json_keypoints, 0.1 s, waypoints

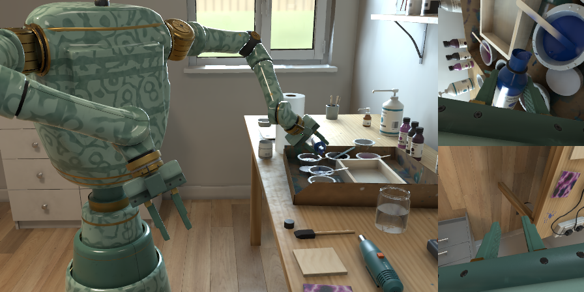R 520 -157 163, 47 12 -88, 42 84 34, 35. L 357 632 100, 36 68 -64, -47 -46 -75, 40. Camera 1085 -611 566, -67 68 -31, 71 70 -1
{"right": {"points": [464.0, -171.6, 268.2, 508.1, -180.7, 153.6, 531.5, -134.1, 172.3]}, "left": {"points": [313.1, 550.6, 177.0, 342.4, 617.8, 77.4, 370.8, 645.4, 122.3]}}

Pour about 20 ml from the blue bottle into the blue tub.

{"right": {"points": [464.1, -171.6, 268.8, 508.1, -180.3, 154.1, 531.0, -133.5, 172.6]}, "left": {"points": [316.0, 551.6, 172.2, 345.0, 621.6, 75.4, 373.6, 643.7, 114.7]}}
